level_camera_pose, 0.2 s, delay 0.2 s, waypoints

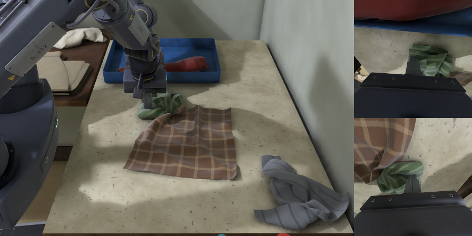R -84 583 869, 0 96 29, -100 0 1, 0. L -95 591 942, 0 96 -29, 100 0 -1, 0. Base. Camera 611, 0 59 81, 100 0 0
R479646467500596529400500501000 L476648486500596471600500499000 B500500500

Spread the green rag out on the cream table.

R479646467500596530400500501005 L476649485500596470600500499000
